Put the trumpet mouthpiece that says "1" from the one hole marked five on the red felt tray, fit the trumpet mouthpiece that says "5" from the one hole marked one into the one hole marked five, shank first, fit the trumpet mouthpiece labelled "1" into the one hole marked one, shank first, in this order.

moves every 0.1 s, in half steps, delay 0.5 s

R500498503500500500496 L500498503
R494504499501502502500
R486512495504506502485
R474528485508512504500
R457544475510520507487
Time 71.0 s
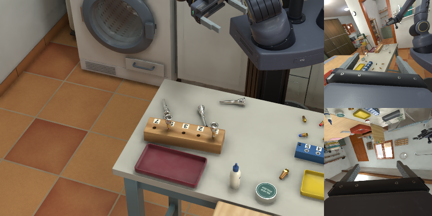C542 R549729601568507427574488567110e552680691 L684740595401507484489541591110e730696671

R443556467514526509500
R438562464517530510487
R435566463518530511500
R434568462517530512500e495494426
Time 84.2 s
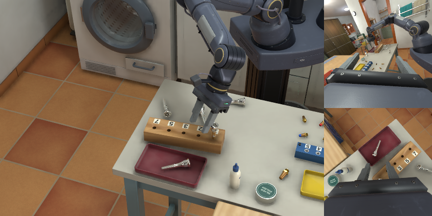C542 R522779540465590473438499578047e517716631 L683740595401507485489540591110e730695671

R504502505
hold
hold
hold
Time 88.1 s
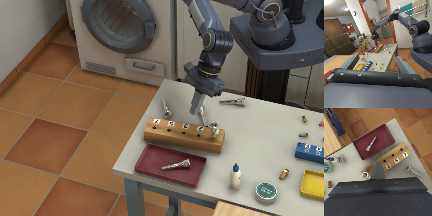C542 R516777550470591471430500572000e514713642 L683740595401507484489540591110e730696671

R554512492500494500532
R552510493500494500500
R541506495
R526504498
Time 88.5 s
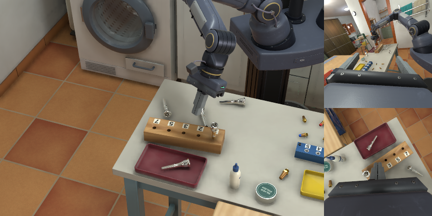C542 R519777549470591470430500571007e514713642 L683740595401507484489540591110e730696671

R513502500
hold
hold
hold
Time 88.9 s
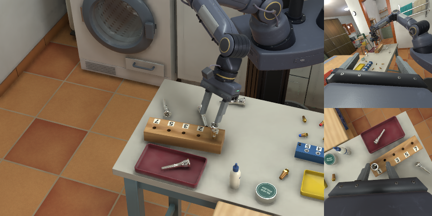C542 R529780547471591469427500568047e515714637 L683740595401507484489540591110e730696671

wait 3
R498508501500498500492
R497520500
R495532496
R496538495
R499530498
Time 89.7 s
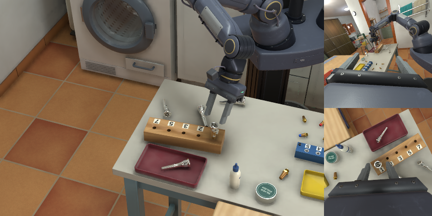C542 R532781547471591469427500568047e516715635 L683740595401507484489540591110e730696671

R500518500
hold
hold
hold
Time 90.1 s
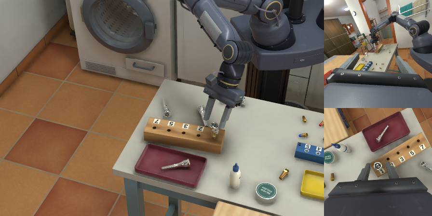C542 R531786546471591469426500567047e515717634 L683740595401507484489540591110e730696671

R500498503500500500461
hold
hold
hold
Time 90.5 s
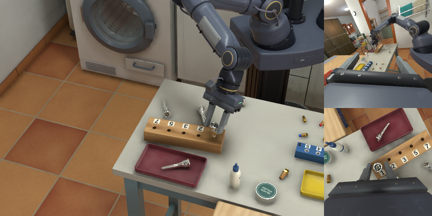C542 R531790546471591469426500567039e514720633 L683740595401507484489540591110e730696671

hold
hold
R500488503
R500478503
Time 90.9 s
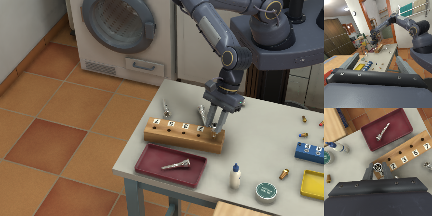C542 R531790546472591469426500567026e514720633 L683740595401507484489540591110e730696671

R501460502
R498448504
R483450508498504501500
R462458513498506501500
R431474521500508500500
R407488529500510500500e487492542
R397498532500512500500e487498542
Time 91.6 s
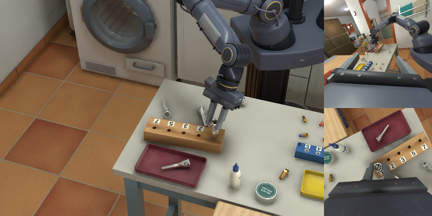C542 R531786546472591469426500567026e515718634 L683740595401507484489540591110e730696671

R403500530500512500500e486504535
R419508525500510500500
R437514519498506501500
R461516514
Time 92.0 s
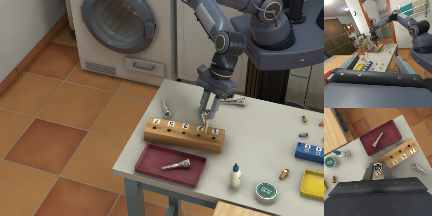C542 R522777548470591470429500570026e514714639 L683740595401507484489540591110e730696671

R479510508
R494504505
hold
hold
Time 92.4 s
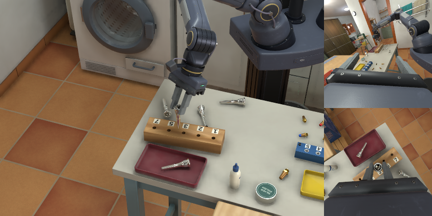C542 R502778554468591473435500576026e511715647 L683740595401507484489540591110e730695671

hold
hold
hold
hold
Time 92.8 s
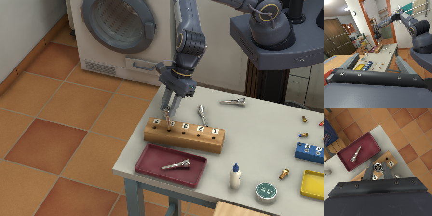C542 R496781556468590472435500576026e510717649 L683740595401507484489540591110e730696671

hold
R501500502
R502504503
R502506503
R501508502
R501508502
R500510503
R500508503
R501508502
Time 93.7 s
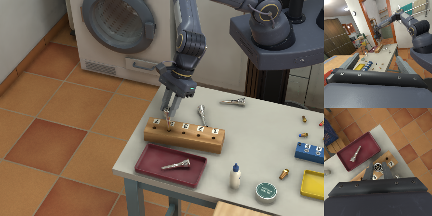C542 R496782556467590473435500576026e509717649 L683740595401507484489540591110e730696671

R502508503
R502508503
R502508503
R501508502
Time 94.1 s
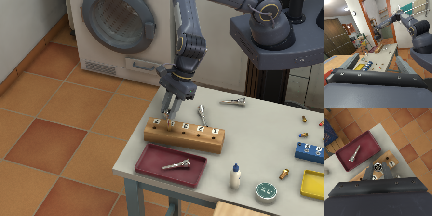C542 R496784556468591473435500576026e509718649 L683740595401507484489540591110e730696671

R501508502
R501508502
R501506504
R501502504
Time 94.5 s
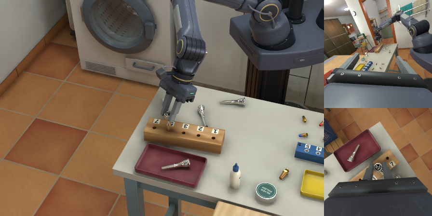C542 R496787556467590472435500576026e509719649 L683740595401507484489540591110e730696671

R500500503
hold
R501498502
hold
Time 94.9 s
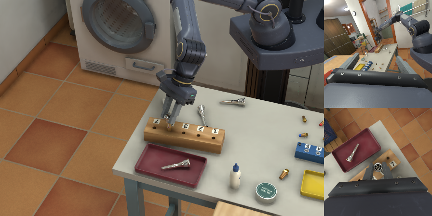C542 R496789556467590473435500576026e508721648 L683740595401507484489540591110e730696671

hold
R502498503500500500516
hold
hold
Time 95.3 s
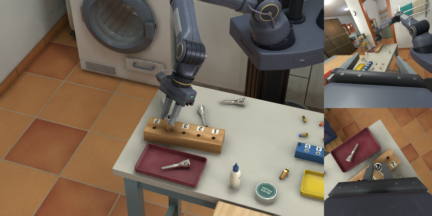C542 R496790556467590473435500576026e508721648 L683740595401507484489540591110e730696671

hold
hold
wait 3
R500488503
R500476500500502500500
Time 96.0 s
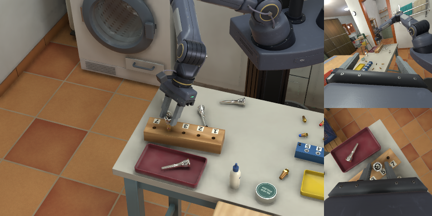C542 R496790556467590473435500576042e508721648 L683740595401507484489540591110e730696671

R503464490500506500500
R508460477500512500500
R511468454498520501500
R514482438500528503500
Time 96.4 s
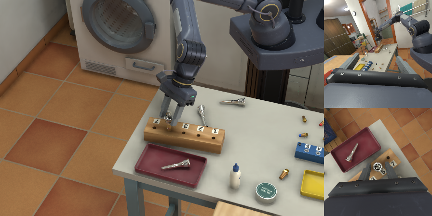C542 R496790556468591473435500576042e508721648 L683740595401507484489540591110e730696671

R516504428500534503500
R517520425498538504500
R516536428498538504500
R516548434498536504500
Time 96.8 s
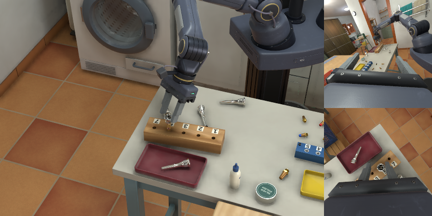C542 R497782550465590475443500582042e511719642 L683740595401507484489541591110e730696671

R512552449497528502500e544546425
R508550467497520502500
R504536485500514503500
R502526493
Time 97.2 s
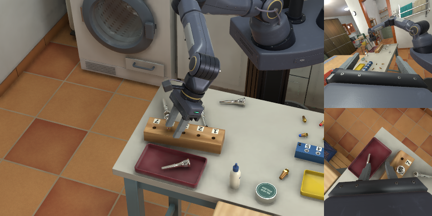C542 R500786534458590486466499594042e518728621 L683740595401507484489540591110e730695671

R502510499498502501500
hold
hold
hold
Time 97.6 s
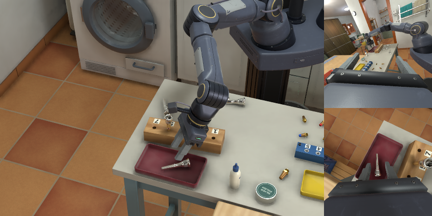C542 R502796526455589492482500598042e524735610 L683740595401507484489540591110e730695671

hold
hold
hold
R500508503500500500489
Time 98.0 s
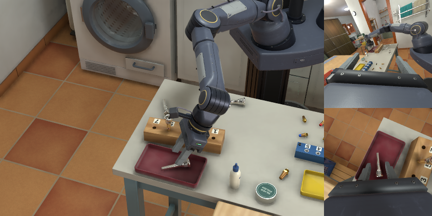C542 R502799525454589493484500599042e526738607 L683740595401507484489540591110e730695671

R500522503
R497536502
R500540503
R500532503
R500518503
R500506503
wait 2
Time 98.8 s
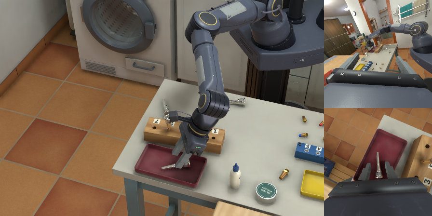C542 R502803525454589493484500599041e525740607 L683740595401507484489540591110e730695671

R501498502500498500469
hold
hold
hold
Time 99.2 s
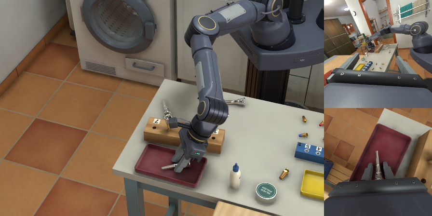C542 R502808525454589493484500599031e525743607 L683740595401507484489540591110e730695671

hold
hold
hold
hold
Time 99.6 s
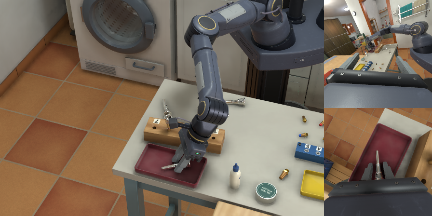C542 R502808525454589493483500599019e525743607 L683740595401507484489540591110e730695671

R501488504
R502476503499502498500
R501460502498504497500
R502448503495508494500
R505442504489514488500
R508442507484518482500e490468520
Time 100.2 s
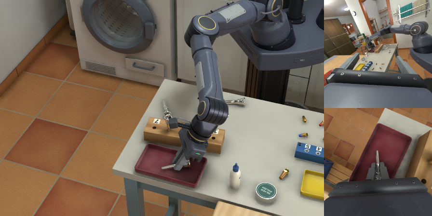C542 R502808525454589493483500599013e525743607 L683740595401507484489540591110e730695671

R512448509482522479500
R513458510483524478500
R514466512482524476500
R515472514481524477500
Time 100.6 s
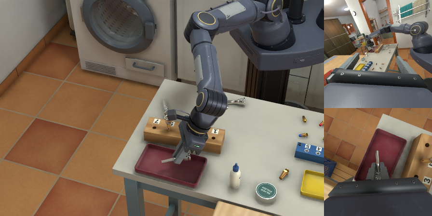C542 R502798525459591491489505599013e524739609 L683740595401507484489540591110e730695671

R518470514479526475500
R521472515481526474500
R519476516482526476500
R519478516481524477500
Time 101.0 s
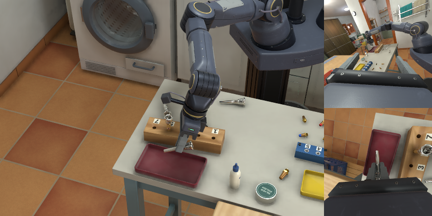C542 R505790527472595485508518598013e520734614 L683740595401507484489540591110e730695671

R523484518481524477500e476490545
R527490520482524476500e477492547
R528492521481526474500e477494549
R527494520481524477500
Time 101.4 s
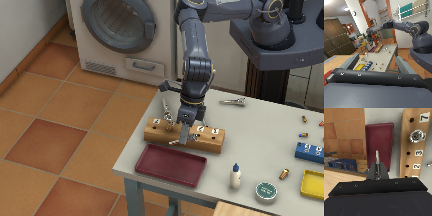C542 R508785529484596477528527592013e516732621 L683740595401507484489540591110e730695671

R528496521481524477500
R528496521481524474500
R528496521481526474500
R528496521481526477500
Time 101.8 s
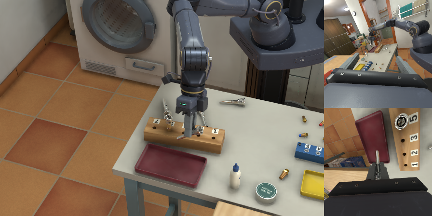C542 R513782533495594465550533580013e511730630 L683740595401507485489540591110e730695671

R528496521481524477500
R525498521482524476500
R523502518481524474500
R522504516479524475500
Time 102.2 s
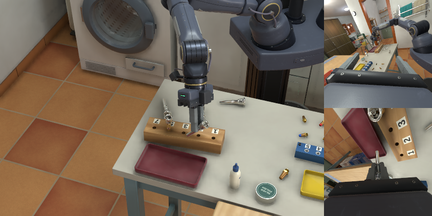C542 R519782537503588452569533564013e507729641 L683740595401507485489540591110e730696671

R520504517481524477500
R519506516481526477500
R518508514481526477500
R518510514482524476500
